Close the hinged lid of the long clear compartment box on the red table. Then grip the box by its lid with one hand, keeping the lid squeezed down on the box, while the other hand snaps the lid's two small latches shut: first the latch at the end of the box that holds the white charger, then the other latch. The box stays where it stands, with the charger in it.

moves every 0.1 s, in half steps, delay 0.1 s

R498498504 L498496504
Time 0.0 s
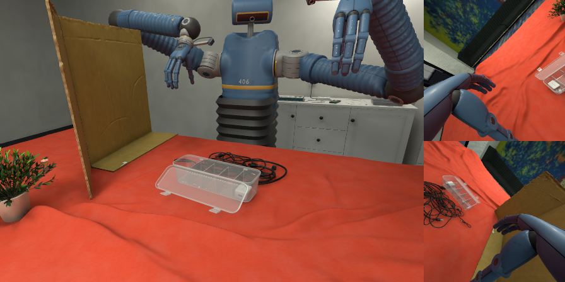C520 R471525490500600500458500409116t515473639i523611642m506611642r489611637e382454585 L570508379500600500542500591116t515527639i523389642m506389642r489389637e664528451

Lt508495502i500496499m500499500
Lt539472504i501482493m500490500r500495499
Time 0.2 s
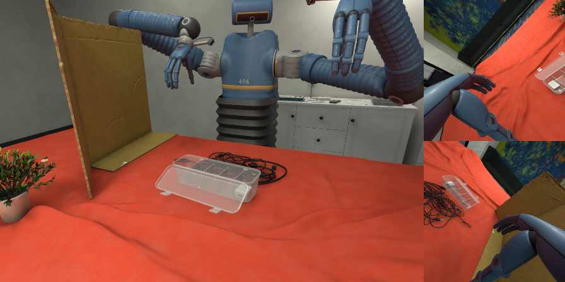C520 R471525490500600500458500409116t515473639i523611642m506611642r489611637e382454585 L570508379500600500542500591116t515527639i523389642m506389642r489389637e664528451

Lt567433490i502471487m499466495r498480496
Lt561400465i503461475m499459490r495466488
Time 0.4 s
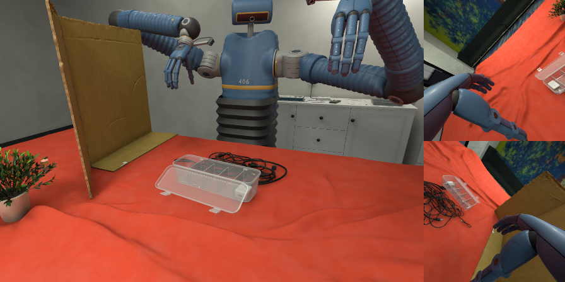C520 R471525490500600500458500409116t515473639i523611642m506611642r489611637e382454585 L570508379500600500542500591116t542510643i524377638m506382642r489385637e664529451

Lt516390446i502476483m498459482r493461480
Lt481421456i501488490m499474483r495475484
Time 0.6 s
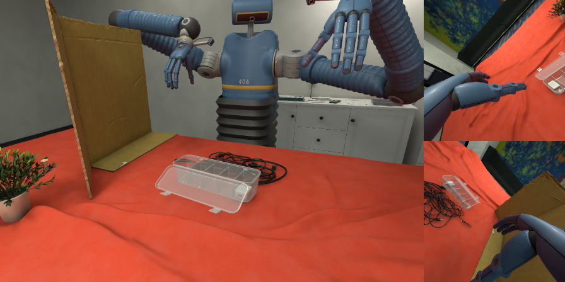C520 R471525490500600500458500409116t515473639i523611642m506611642r489611637e382454585 L570508379500600500542500591076t592441618i526351622m505350635r486360629e664529451

Li501492492m499488489r497488490
Lt486489495i501495496m500499498r499494494
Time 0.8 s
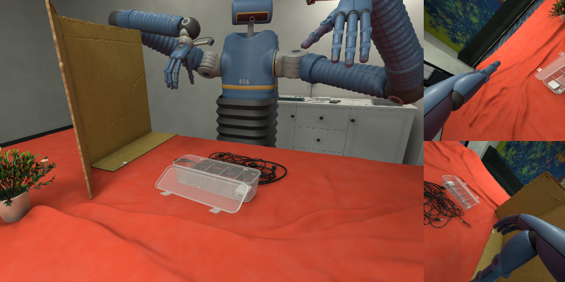C520 R471525490500600500458500409116t515473639i523611642m506611642r489611637e382454585 L570508379500600500542500591034t575388587i526346618m504332623r482343618e664528451

Lt492503507i502507507m500540523r500512510
Lt489513516i503523519m501609514r504569527
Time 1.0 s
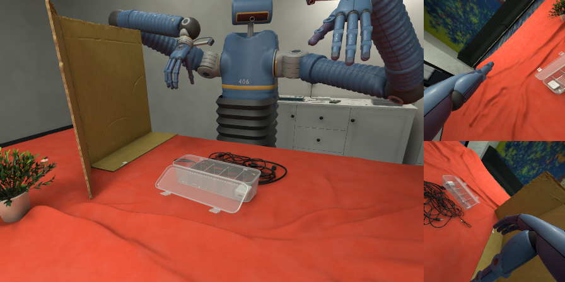C520 R471525490500600500458500409116t515473639i523611642m506611642r489611637e382454585 L570508379500600500542500591031t567383585i527341614m504334623r482340615e664529451

Lt480520519i503527521m501630459r508623495
Lt475520513i501528517m501586423r508608438
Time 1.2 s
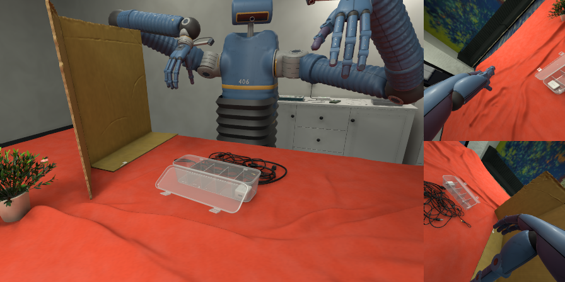C520 R471525490500600500458500409116t515473639i523611642m506611642r489611637e382454585 L570508379500600500542500591000t559392597i529358628m505416645r485388640e664529451

Lt481511505m501525437r503555422
Lt489506501i499511505
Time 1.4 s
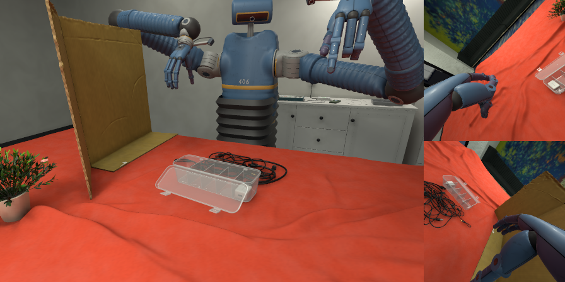C520 R471525490500600500458500409116t515473639i523611642m506611642r489611637e382454585 L570508379500600500542500591000t542405606i530375639m505471580r490472589e664529451

Lt496504501m500499494r501499487
Lt498503501m500500498r500499497
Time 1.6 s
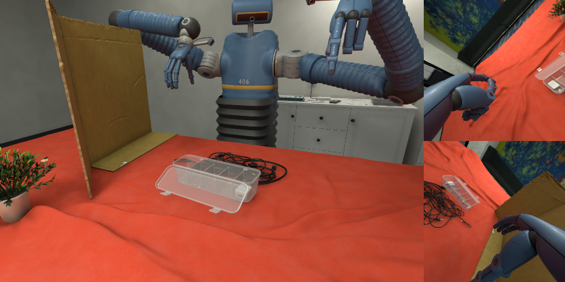C520 R471525490500600500458500409116t515473639i523611642m506611642r489611637e382454585 L570508379500600500542500591000t536407606i529381641m506469569r491472563e664529451

Re505490498 Lt499502501
Re513470505
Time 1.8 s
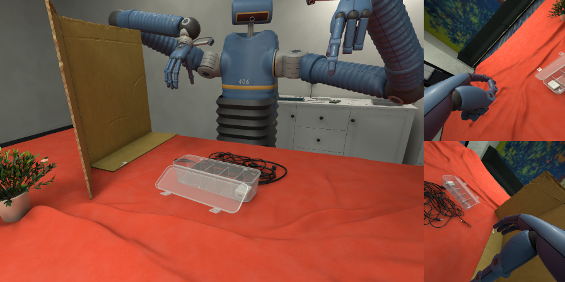C520 R471525490500600500458500409116t515473639i523611642m506611642r489611637e382454585 L570508379500600500542500591000t535410607i529382642m506469568r491472562e664529451

Re520458509
R501496503e524454511
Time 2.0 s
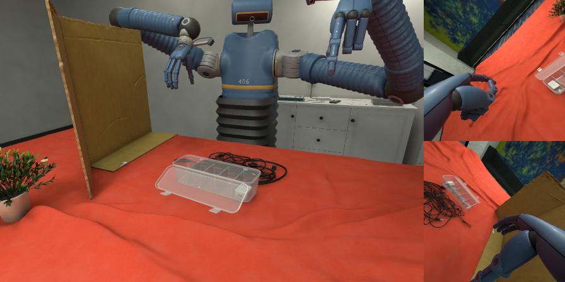C520 R471525490500600500458500409116t515473639i523611642m506611642r489611637e383451586 L570508379500600500542500591000t535410607i529382642m506469568r491472562e664528451

Re527454510
Re520466506
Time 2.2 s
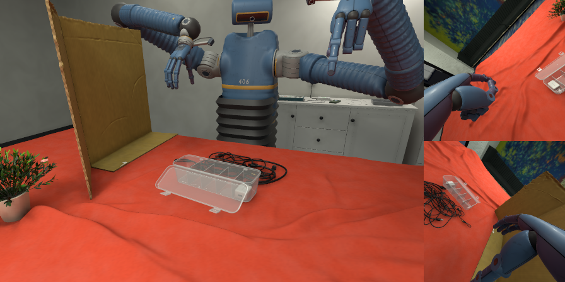C520 R471525490500600500458500409116t515473639i523611642m506611642r489611637e386446588 L570508380500600500542500591000t535410607i529382642m506469568r491471562e664529451

hold
hold
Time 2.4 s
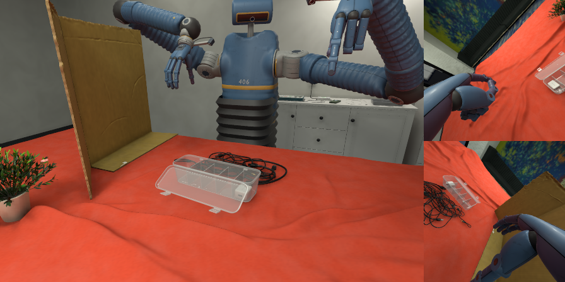C520 R471525490500600500458500409116t515473639i523611642m506611642r489611637e388442589 L570508379500600500542500591000t535410607i529382642m506469568r491471562e664529451

L498496504
hold
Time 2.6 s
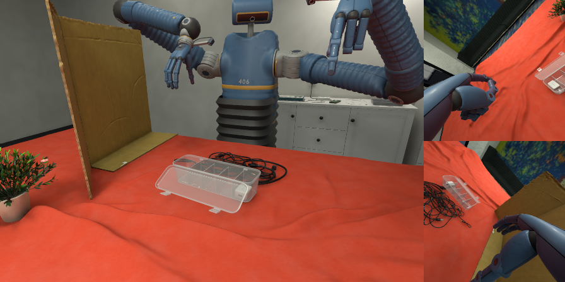C520 R471525490500600500458500409116t515473639i523611642m506611642r489611637e388441589 L570508379500600500542500591000t535410607i529382642m506469568r491471562e664529451

hold
hold
Le508486502
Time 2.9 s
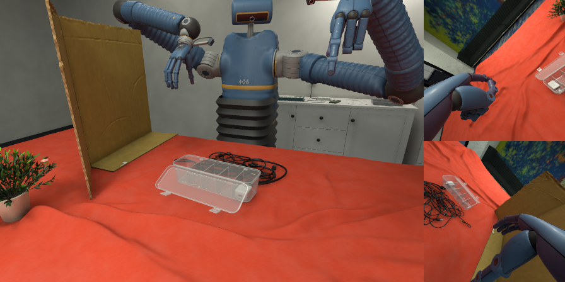C520 R471525490500600500458500409116t515473639i523611642m506611642r489611637e388441589 L570508379500600500542500591000t535410607i529382642m506469568r491471562e664529451

Le521470507
Le527460510
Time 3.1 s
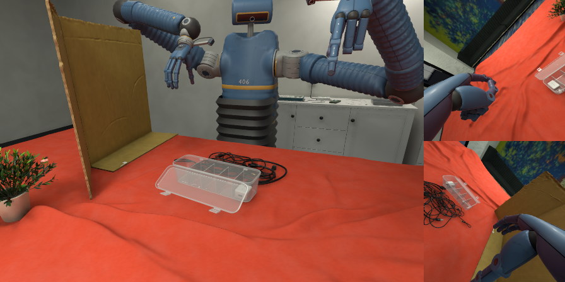C520 R471525490500600500458500409116t515473639i523611642m506611642r489611637e388441589 L570508379500600500542500591000t535410607i529382642m506469568r491471562e665527452

Le527458510
Le527454510
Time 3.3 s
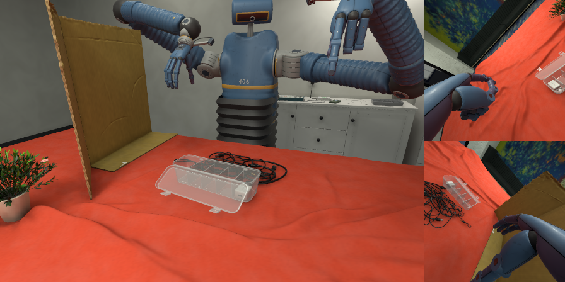C520 R471525490500600500458500409116t515473639i523611642m506611642r489611637e388441589 L570508379500600500542500591000t535410607i529382642m506469568r491471562e668523453

R498498504 Le517468507
hold
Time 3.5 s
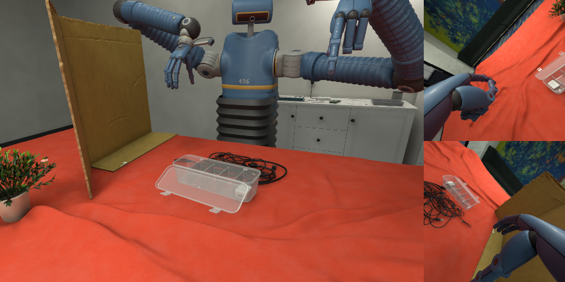C520 R471526490500600500458500409116t515473639i523611642m506611642r489611637e388442589 L570508380500600500542500591000t535410607i529382642m506469568r491471562e671518454

hold
hold
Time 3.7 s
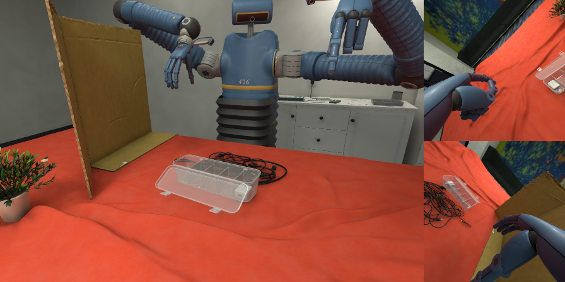C520 R471525490500600500458500409116t515473639i523611642m506611642r489611637e388441589 L570508379500600500542500591000t535410607i529382642m506469568r491471562e672516454

hold
hold
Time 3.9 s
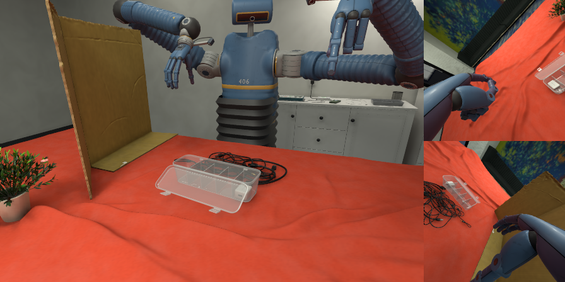C520 R471525490500600500458500409116t515473639i523611642m506611642r489611637e388441589 L570508379500600500542500591000t535410607i529382642m506469568r491471562e672516454

R504490475497502501500t500501501i500499500m500498500r500499500 L491510500507498508500
R512484443495502502500t500505502i500497501r500496500 L481524497516498517500
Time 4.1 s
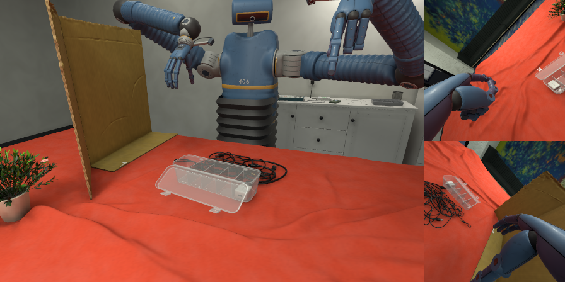C520 R471525490500600500458500409116t515473639i523611642m506611642r489611637e388441589 L570508379500600500542500591000t535410607i529382642m506469568r491471562e672516455

R520482413496502503500t500501500i500499500m500499500r500499500e540480426 L475542491519498519500
R521482398496502503500t500502501i500496500m500496500r500497500e547480416 L472548489519498519500
